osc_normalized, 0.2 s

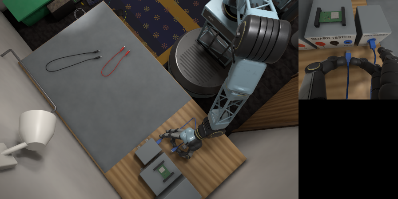R 748 311 48, 65 -8 -75, -15 -99 -2, 9, tips 0 -17 159, 30 95 176, 0 15 161, -30 97 176. Camera 831 188 1207, -13 -14 -98, -74 67 0

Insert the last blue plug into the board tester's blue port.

[0.046, -0.005, 0.004, 0.005, 0.012, 0.016, 1.00, 0.000, 0.000, 0.000, 0.000, 0.000, 0.000, 0.000, 0.000, 0.000, 0.000, 0.000, 0.000]
